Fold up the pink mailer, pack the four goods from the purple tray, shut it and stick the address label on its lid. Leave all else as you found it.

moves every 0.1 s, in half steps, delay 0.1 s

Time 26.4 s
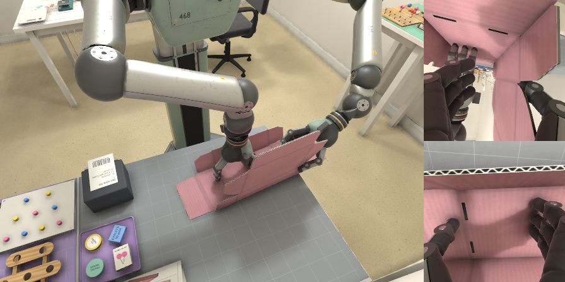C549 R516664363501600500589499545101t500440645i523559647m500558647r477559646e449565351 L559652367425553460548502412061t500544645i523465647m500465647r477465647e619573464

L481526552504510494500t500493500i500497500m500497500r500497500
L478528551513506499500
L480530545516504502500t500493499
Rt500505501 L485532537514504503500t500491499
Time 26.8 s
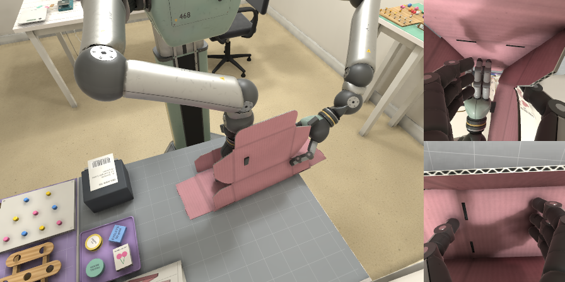C549 R516664363501600500589499545101t500440645i523559647m500558647r477559646e449565351 L556655375425556465544503410064t500544645i523463647m500463647r477463647e619572466

L489528526512504502500t500490499
Ri500496501 L491528524510502502500t500489499e496504486
Rt500506501 L497518512508498503500e498504494
L508496492503492503500t500487500e500502504
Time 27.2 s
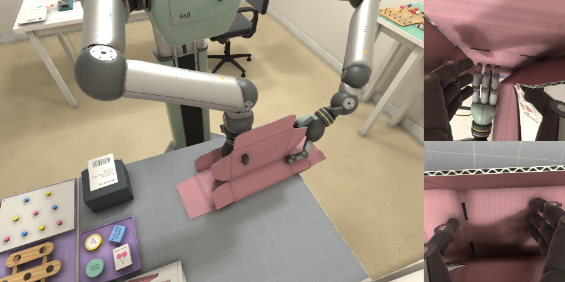C549 R516664363501600500589499546101t500440645i523559647m500558647r477559646e449565351 L555657377424556467543505410065t500544644i523462647m500462647r477462647e619572466

Rt500506500 L522482475502484506500t500486500e502504510
L536482472506476515500t500488500e502510510
L542488476513474521500t500491499e500516515
Rt500506501 L539494484518474521500
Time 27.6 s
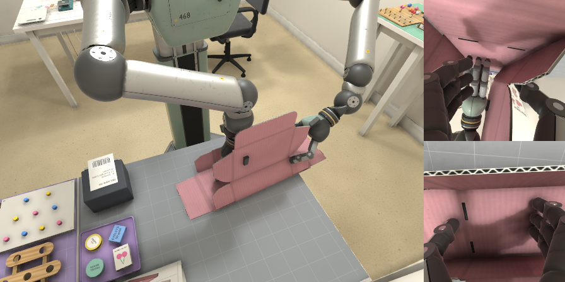C549 R516664363502600500589499546101t500440645i523559647m500559647r477559646e449565351 L560654372425551459553510416055t500534645i523462647m500462647r477462647e620574468

Ri500495501 L534500488518474523500t500498499
L533502490518476523500t500500499
Rm500499500 L533502490520476522500t500502500
L530502489518478521500t500503501
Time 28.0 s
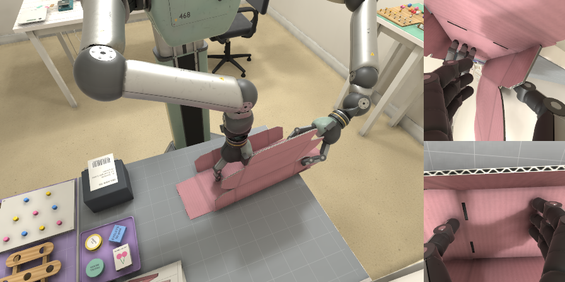C549 R516664363502600500589498546101t500440644i523559647m500558647r477559646e449565351 L568653369425545452564531430053t500532644i523462647m500462647r477462647e620578472

Ri500495501 L524504490516478522500t500504501
L519506490516476522500t500505501
L511508491516474522500t500505500
Rm500499501 L504508490514474522500t500504500
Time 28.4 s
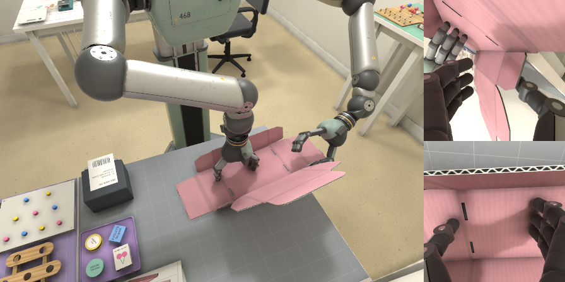C549 R516664363501600500589499546101t500440644i523559646m500558646r477559646e449565351 L573654366427540444568550446057t500537645i523462647m500462647r477462647e619583474

Rt500507502 L500508489512474523500
Ri500494501 L500510489510472524500
L501508493507478517500
L498504496503490507500
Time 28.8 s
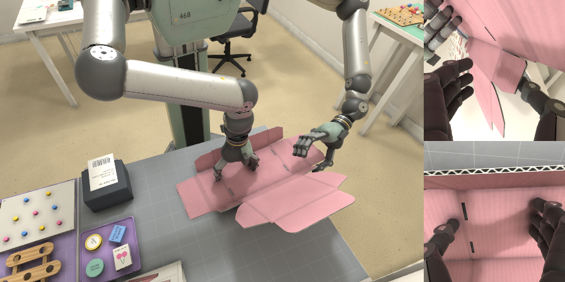C549 R516664363501600500589499546100t500440645i523558646m500558646r477559646e449565351 L574656364433533434567565465060t500540645i523462647m500462647r477462647e617589478

hold
L497500499
L500500500500500500500
L489492509503502501500
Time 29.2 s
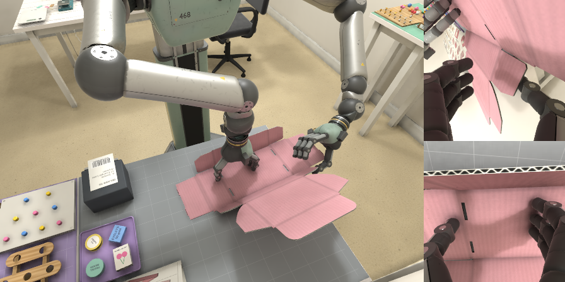C549 R516664363501600500589499546100t500440645i523558646m500558646r477559646e449565351 L574656363434532433566567467060t500540645i523462647m500462647r477462647e617589478

L470480521505506502500
Ri500494502 L460476528510506504500
Rt500508501m500500501 L460478524519504509500
L461482515525502513500t500499500e506482493
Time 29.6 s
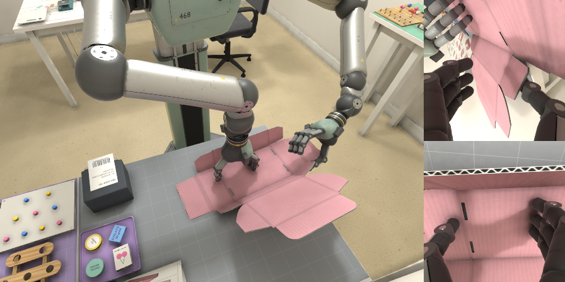C549 R516664363501600500589499546100t500440645i523558647m500558647r477559646e449565351 L567652368430535438563572470061t500541645i523462647m500462647r477462647e619586481

L465486509530502513500
R495518504 L466488502530502515500t500498500
L467492494530500515500
L466496486530500515500
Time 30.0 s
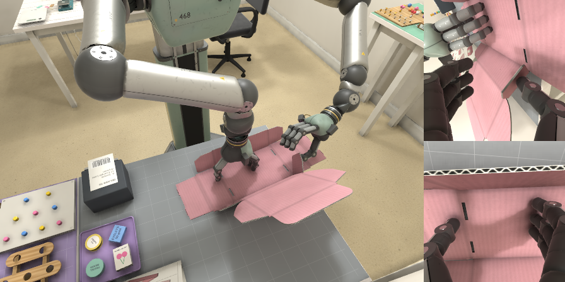C549 R516664363501600500589499546100t500440645i523559647m500558647r477559646e449565351 L560650369426540446554583488061t500540645i523462647m500462647r477462647e619584477

Rt500507500i500493501 L465500478530500513500
L466502471527500512500
L468504461524500511500
L475508456518500507500
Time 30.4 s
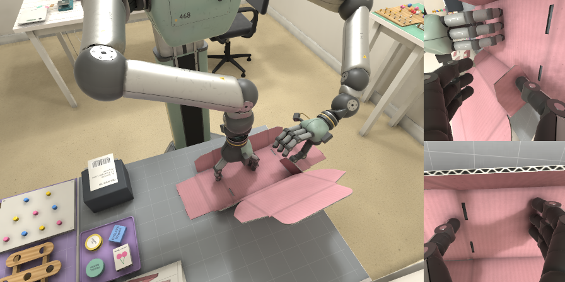C549 R516664363502600500589498546099t500441645i523558647m500558647r477559646e449565351 L554650365422543454547588504060t500540645i523462647m500462647r477462647e616585467

Rt500506501 L478510453511500506500
L483504486508500503500t500499500
L487494545508500503500
L502488582508500503500
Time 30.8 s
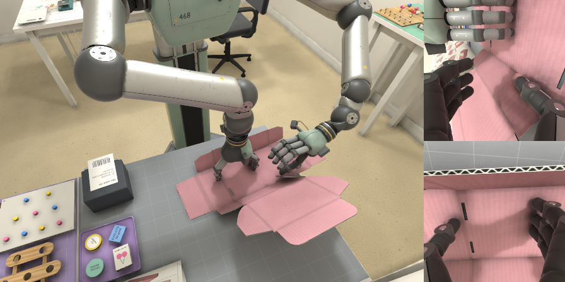C549 R516664363502600501589498546099t500441645i523558647m500558647r477559646e449565351 L550652360421544458543589512059t500539645i523462647m500462647r477462647e615586463

Rm500500499 L525490589506500504500
Rt500505501m500500499 L546494578506500504500t500501500e521474560
L563500571506502504500
Rt500505501 L563500571506502504500
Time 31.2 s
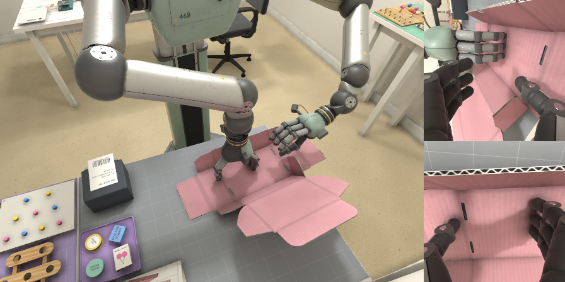C549 R517664363501600500589499546099t500441645i523558646m500558646r477559646e449565351 L557650378420544460541590516059t500539645i523462647m500462647r477462647e620581478

Ri500494501m500500501 L547504580
Rt500504502 L522508586503500501500
L501510589
Rm500501500 L479512572
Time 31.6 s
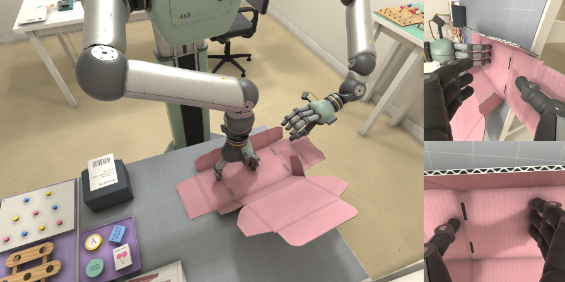C549 R517664363501600500589499546099t500441645i523557646m500557646r477558646e449565351 L565652398419544461540590519059t500539645i523462647m500462647r477462647e621577493

Rt500504501 L456510539
L450506500
L461498469
L479492450
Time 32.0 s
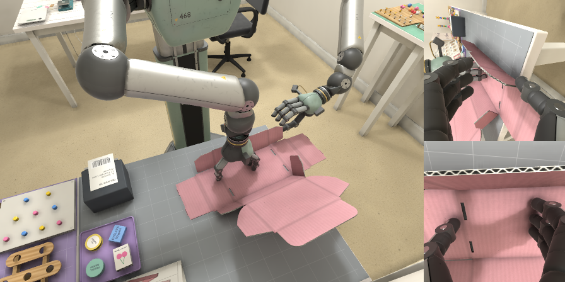C549 R517664363501600500589499546099t500441646i523558646m500557646r477558646e450565351 L557653401419544461540590519060t500539645i523462647m500462647r477462647e621579494

Rt500503500 L501490441e500508448
L507490434e498506444
Ri500495502m500502501 L497494432e495510441
L479500440
